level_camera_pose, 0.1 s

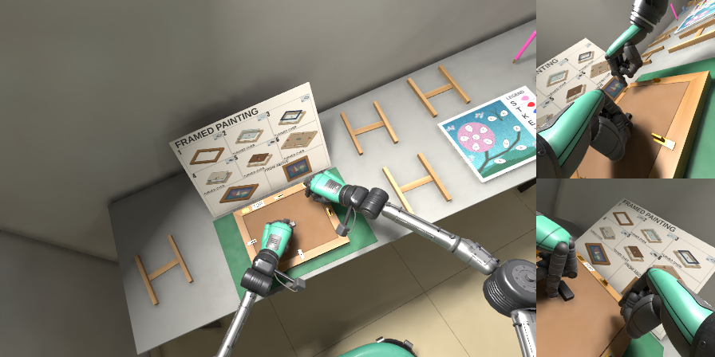R -19 945 347, -42 89 16, -69 -43 58, 0, tips 22 45 81, 17 48 125, 6 43 74, -10 40 66, -22 39 60. L -81 976 243, 17 92 37, -28 40 -87, 0, tips 21 -44 80, 17 -48 125, 6 -44 74, -10 -40 67, -22 -38 60. Base. Camera 1009, -14 91 39, 99 15 0
R495736337458589516431457558000t500500500i500500500m500500500r500500500l500500500 L480744311517592537472540413000t500500500i500500500m500500500r500500500l500500500 B500500500

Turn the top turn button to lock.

R487738341453587517432452556000t499499499l500500501 L479750311515593534472537411000i498492502l500500501
